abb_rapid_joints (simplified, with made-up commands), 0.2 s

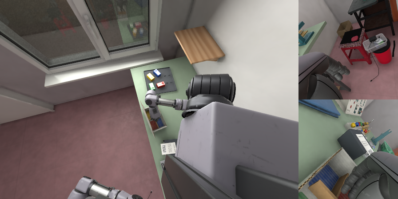R joints -24 14 112 53 -105 -128, 175 -230 74, 9 20 -98, -70 71 8, 14, tips 15 33 124, 22 61 125, 5 61 125, -11 40 66, -27 38 59. L joints 15 5 65 -12 -109 155, 383 390 70, 8 4 -100, 92 -39 6, 96, tips 15 12 123, 26 -105 124, 5 -106 125, -16 -106 122, -40 -102 103. Torso joints 596. Base. Head -74 69. Camera 175 -54 924, 10 -35 -93, -96 -27 0
T_ROB_R: MoveAbsJ [-24.2,14.1,112.4,52.6,-104.9,-128.0], v10, fine, tool0;
T_ROB_R: g_MoveTo 13.5;
T_ROB_R: Set_thumb [14.7,32.6,124.1];
T_ROB_R: Set_index [21.7,61.2,125.2];
T_ROB_R: Set_middle [5.0,61.1,125.2];
T_ROB_R: Set_ring [-11.3,39.9,65.6];
T_ROB_R: Set_little [-27.1,37.7,59.0];
T_ROB_L: MoveAbsJ [14.9,5.3,64.8,-12.0,-108.8,155.0], v10, fine, tool0;
T_ROB_L: g_MoveTo 96.0;
T_ROB_L: Set_thumb [15.0,12.0,123.1];
T_ROB_L: Set_index [25.9,-105.4,124.4];
T_ROB_L: Set_middle [5.0,-106.2,125.3];
T_ROB_L: Set_ring [-16.1,-106.4,121.7];
T_ROB_L: Set_little [-39.7,-102.1,103.2];
Set_torso [596.4];
Set_base [0.0,0.0,0.0];
Set_head [-74.4,68.8];

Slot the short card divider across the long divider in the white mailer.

T_ROB_R: MoveAbsJ [-24.8,13.9,113.1,51.7,-103.5,-127.1], v20, fine, tool0;
T_ROB_R: g_MoveTo 7.4;
T_ROB_R: Set_thumb [14.7,36.6,124.1];
T_ROB_R: Set_index [21.7,57.2,125.2];
T_ROB_R: Set_middle [5.0,56.1,125.2];
T_ROB_R: Set_ring [-11.4,39.9,65.7];
T_ROB_R: Set_little [-27.4,37.8,58.8];
Set_base [0.2,-0.1,0.0];
